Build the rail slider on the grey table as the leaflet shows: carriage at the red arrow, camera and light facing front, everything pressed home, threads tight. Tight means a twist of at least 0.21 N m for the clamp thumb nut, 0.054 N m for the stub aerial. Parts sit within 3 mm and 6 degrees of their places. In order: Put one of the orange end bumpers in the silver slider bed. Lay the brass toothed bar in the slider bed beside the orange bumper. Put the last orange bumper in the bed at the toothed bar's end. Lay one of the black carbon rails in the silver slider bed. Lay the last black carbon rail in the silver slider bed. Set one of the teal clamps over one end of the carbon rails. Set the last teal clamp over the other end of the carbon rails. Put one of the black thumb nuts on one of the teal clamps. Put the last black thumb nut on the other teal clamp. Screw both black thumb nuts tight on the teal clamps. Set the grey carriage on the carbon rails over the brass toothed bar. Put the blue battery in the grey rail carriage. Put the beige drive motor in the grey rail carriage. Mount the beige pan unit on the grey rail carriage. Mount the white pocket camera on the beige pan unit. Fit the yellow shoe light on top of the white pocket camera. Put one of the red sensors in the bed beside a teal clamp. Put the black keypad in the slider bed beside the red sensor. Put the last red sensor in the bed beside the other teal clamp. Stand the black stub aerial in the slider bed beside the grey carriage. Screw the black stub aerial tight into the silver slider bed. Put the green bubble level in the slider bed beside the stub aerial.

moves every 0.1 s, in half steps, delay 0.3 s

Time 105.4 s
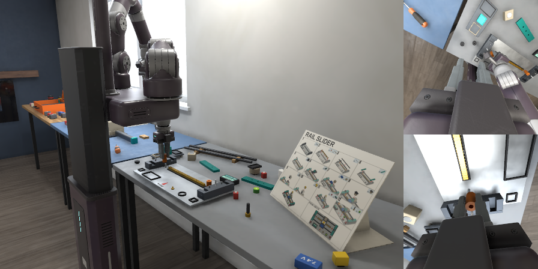C513 R457622628500600500422500438021e461500601 L437544667500600500584500446030e422435623

R504506501
R502506498
R500504498
R500504498
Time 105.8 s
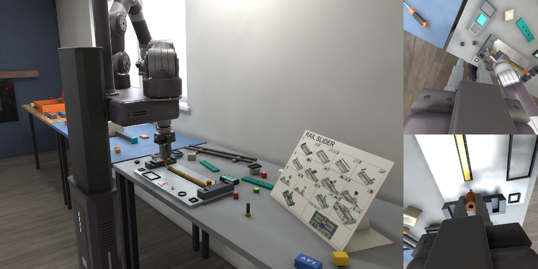C513 R458624629500600499422499438021e462502601 L437544668500600500584500446030e422435623

R500504498
R500506498
R500508498
R500512498
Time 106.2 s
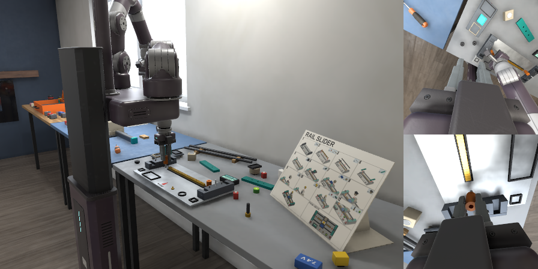C513 R458625629500600499422499438021e462503602 L437544668500600500584500446030e422435623

R500510498
R500508498
R502510498
R502510498
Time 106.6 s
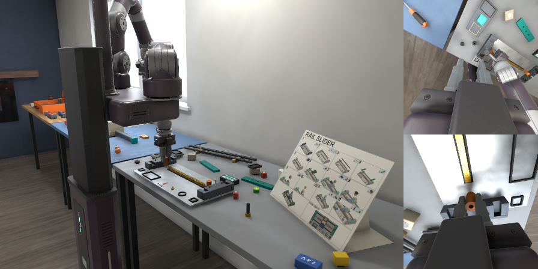C513 R458627629500600499422499438021e462505602 L437544668500600500584500446030e422435623

R500508498
R500506498
R500506498
R500506498
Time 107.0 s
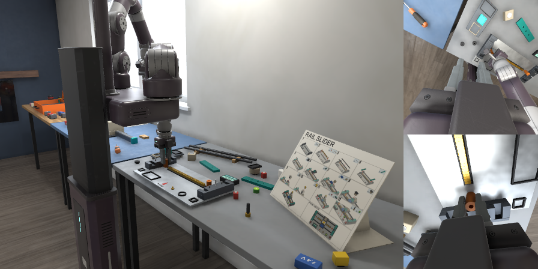C513 R458629629500600499422499438021e462507602 L437544668500600500584500446030e422435623

hold
hold
R500504498500500500518
R500502498
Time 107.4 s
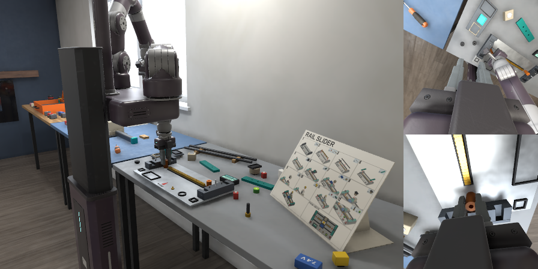C513 R458630629500600499422499438021e462509602 L437544667500600500584500446030e422435623

R500500498
hold
R502496498
hold
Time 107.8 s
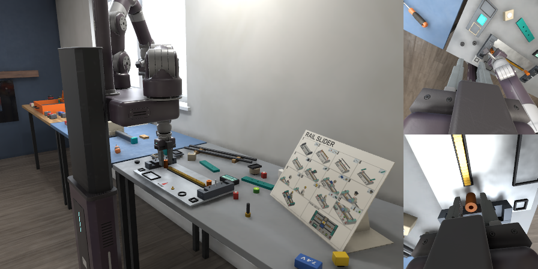C513 R458631629500600499422499438039e462509602 L437545668500600500584500446030e422435624

hold
hold
hold
R499466496 L522516499500494500500
R503434494500498500500 L549536501500486500500
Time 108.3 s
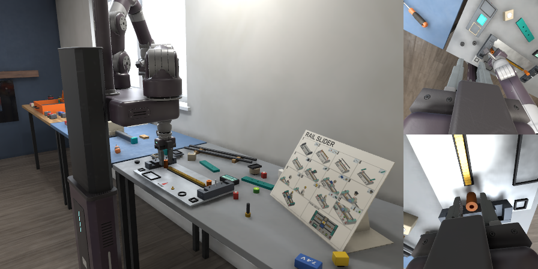C513 R459631629500600499422499438039e462509602 L437544668500600500584500446030e422435623

R524414481500488500500 L571556504500476500500
R548406465500474500500 L584572507500466500500
R570414448500462500500 L592578508502456498500
R584428436498456500500 L594578507502450498500
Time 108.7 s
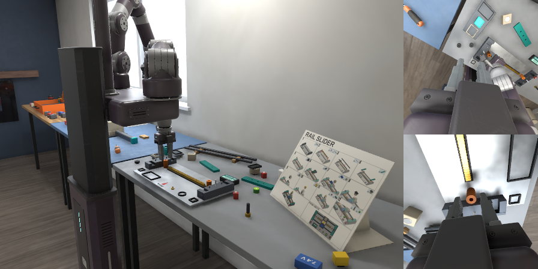C513 R459622629500600499423500437039e462502601 L443550668500600500588500453030e425437627

R591438429498452500500 L592578508502444498500
R593444427498454498500 L592580508502440498500
R595448426498470498500 L592580506501438496500
R595448424498492498500 L592580506501438496500
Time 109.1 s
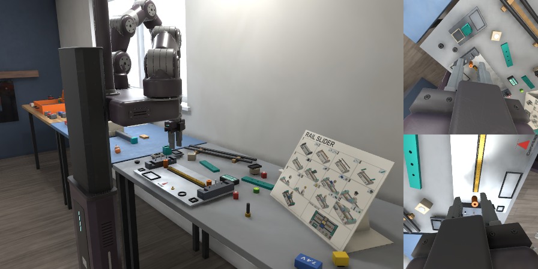C513 R474604618500600500443500418039e472482597 L462567670499600499599501484030e440448638

R592448423498510498500 L590578508502438498500
R590446421498522500500 L592578508502440498500
R584444418498526500500 L592580508502442498500
R579440414498528498500 L590580508502446498500
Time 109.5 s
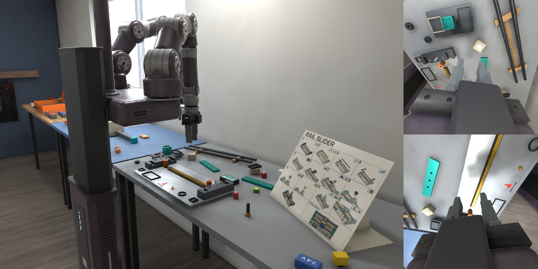C513 R494593603500600500457500410039e488469589 L482585672499600499596501530030e456465645

R574438409498524498500 L588580506501454496500
R570438406498514500500 L584578507503460495500
R561436403498490500500 L567568505504470497500
R557434401498464498500 L547554502502482498500
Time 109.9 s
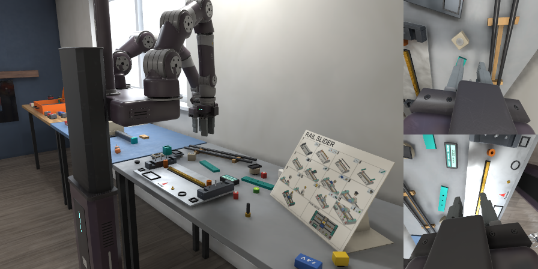C513 R512581586500600500441500419039e502457574 L501602674498600499576502565030e469486647

R553432402498444498500 L524530501501492496500
R549432400498432498500
R549432398496430499500
R549432398496434499500
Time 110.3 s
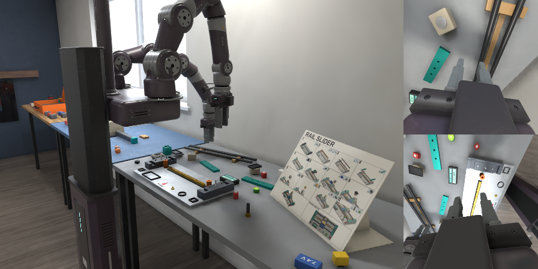C513 R525567566500600501453501412039e507444554 L514616675499600499562501578030e475507646

R551434400496438499500
R549440402496444499500
R543452413496456499500
R531468431496470501500
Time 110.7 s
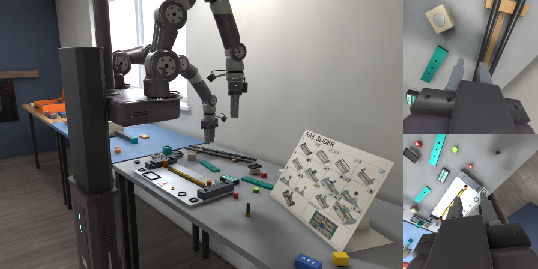C513 R535553545500600502501502400039e503435535 L514616675500600500562500579030e475508646

R519482461496484501500
R504494485
R497498496498498498500
hold
